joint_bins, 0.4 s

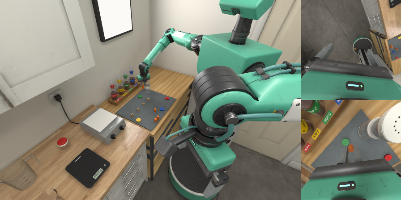R joints 46 85 -81 109 -119 64 -62, 407 -560 153, 2 -21 -98, -99 -11 0, 18. L joints -24 127 29 95 123 -87 21, 541 450 589, 0 0 -100, 0 -100 0, 110. Torso joints 887. Base. Camera 689 583 932, -23 -74 -64, -95 30 -1

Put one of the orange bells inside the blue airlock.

150 128 151 111 154 154 61 0 128 128 128 128 128 128 128 255 128 128 128 128
